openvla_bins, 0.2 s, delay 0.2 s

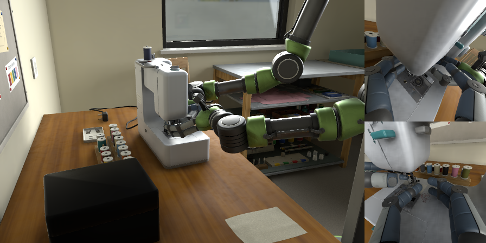R -38 -3 986, -65 41 -64, -75 -22 63, 11, tips 0 -15 145, 12 13 146, -12 13 147. L -11 -9 930, -77 2 63, 49 -62 61, 85, tips 0 51 145, 12 -52 146, -12 -50 147. Base. Camera 433, 0 -94 -34

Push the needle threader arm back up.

128 128 128 128 128 128 22 128 128 128 128 128 128 128 128 128 128 128 128 128 128 128 172 128 128 128 128 129 129 128 128 128 128 128 128
